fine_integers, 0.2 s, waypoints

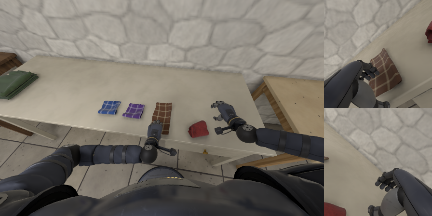R 439 -344 917, 47 0 -88, 88 1 47, 49, tips 15 15 125, 21 79 126, 4 79 126, -13 79 121, -28 82 110. L 382 -12 829, 32 -7 -94, -92 22 -33, 69, tips 15 -6 125, 20 -90 126, 4 -90 125, -12 -91 122, -28 -91 108. Base. Head -5 55. Camera 122 -7 1454, 57 -5 -82, -9 -100 0
43913,-34373,91742,19346,19609,4894,4913,1453,1481,12458,2144,7881,12561,365,7907,12563,-1295,7940,12127,-2762,8156,10962,38229,-1222,82921,-18033,22780,-3836,6910,1532,-579,12464,2049,-9014,12551,384,-8965,12527,-1239,-9078,12197,-2787,-9135,10850,0,0,0,-875,9593

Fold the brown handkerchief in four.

43927,-34371,91740,19345,19608,4894,4926,1472,1545,12458,2138,7822,12564,369,7865,12561,-1289,7880,12132,-2756,8174,10959,37364,-1067,81618,-18003,22735,-4016,6548,1532,-1179,12464,2049,-9214,12551,384,-8665,12527,-1240,-8763,12197,-2781,-8939,10929,-2,2,3,-872,9593
